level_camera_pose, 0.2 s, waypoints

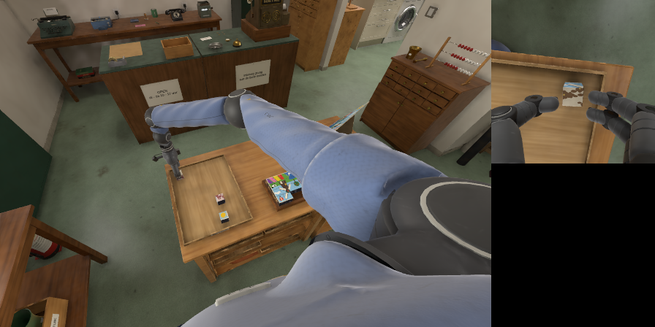R -379 891 684, 0 100 0, -42 1 91, 44, tips 0 -34 159, 15 33 160, -15 33 160. Base. Head -28 50. Camera 958, 0 77 64, 100 0 0
R405723421500600500458501591044t500500500i500500500m500500500 B500500500 E500500

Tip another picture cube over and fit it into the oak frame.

R405723421500600500458500591044t500501500
